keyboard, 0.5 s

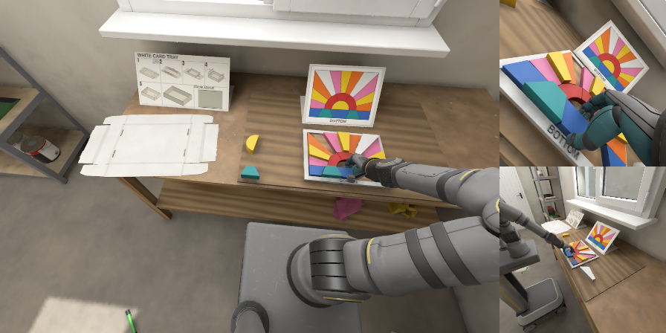R 358 647 362, 0 100 0, 8 0 100, 35, tips 12 15 105, 18 62 105, 4 62 105. Base. Camera 691, 0 86 51, 100 0 0

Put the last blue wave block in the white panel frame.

> f4 x15 thumb 0 -3 1 index 0 2 1
